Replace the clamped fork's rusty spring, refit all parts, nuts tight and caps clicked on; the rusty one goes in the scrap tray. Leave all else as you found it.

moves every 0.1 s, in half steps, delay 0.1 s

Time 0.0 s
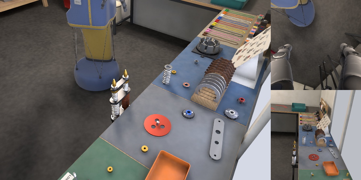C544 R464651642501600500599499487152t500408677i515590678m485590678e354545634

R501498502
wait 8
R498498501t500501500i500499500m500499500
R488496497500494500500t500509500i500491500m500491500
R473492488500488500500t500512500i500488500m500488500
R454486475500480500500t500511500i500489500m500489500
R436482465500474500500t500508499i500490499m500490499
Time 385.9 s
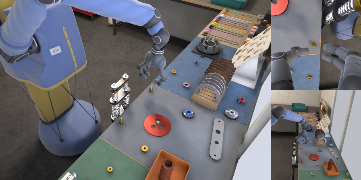C544 R529677454493600504420492559038t500469658i515530660m485530660e432549417

R500526503
R498508504
hold
R500498503500500500500
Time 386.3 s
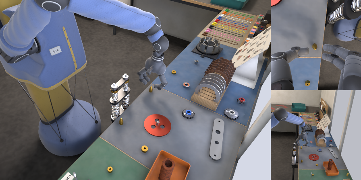C544 R529684454493600504418492557038t500469658i515530660m485530660e436553416

hold
hold
hold
R502512503t500506500i500495500m500495500
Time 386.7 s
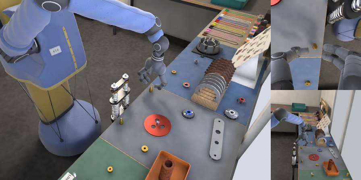C544 R529684454493600504418492557038t500469658i515530660m485530660e436553416

R508526504e520516503
R506540505i500495500m500495500e523522500
R501544504t500503500i500495500m500495500
R498536501
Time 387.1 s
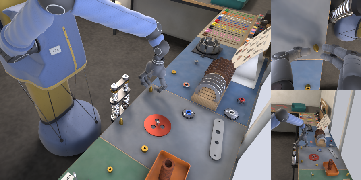C544 R530691455493600504418492557028t500474658i515525660m485525660e439556416

R498520501t500502500
R500508503t500501499i500497499m500497499
R500500503t500501500i500500499m500499500
Rm500501500
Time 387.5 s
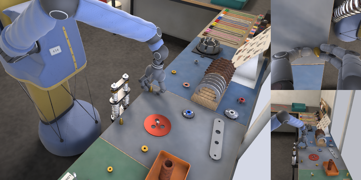C544 R530696454493600504418492557022t500477658i515521660m485521660e441559415

Ri500501500m500501500
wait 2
Rt500505500i500496500m500495500
hold
Rt500505500i500495500
R500498503t500503500i500496500m500495500
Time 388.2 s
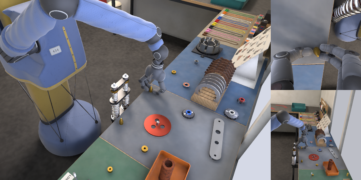C544 R530696454493600504418492557017t500480658i515519660m485519660e441559415

Rt500503500i500496500m500495500
Rt500503500i500496500
Rt500498500i500495500m500501500
Rt500501499i500499500m500498499
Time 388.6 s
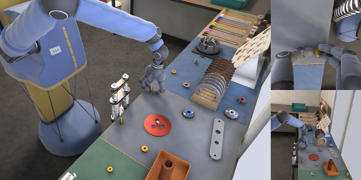C544 R530696454493600504418492557010t500483659i515515660m485515660e441559415

Rt500504497i500498498m500496498
hold
R500490503
R500476503t500505498i500497499m500496498
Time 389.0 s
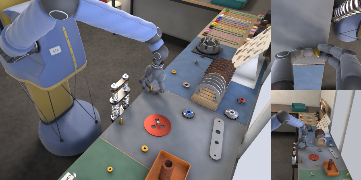C544 R530696454493600504418492557008t500483658i515514659m485514660e441559415

R497454502
R493434500
R483422498m500495498e464460509
R472418493e455454506
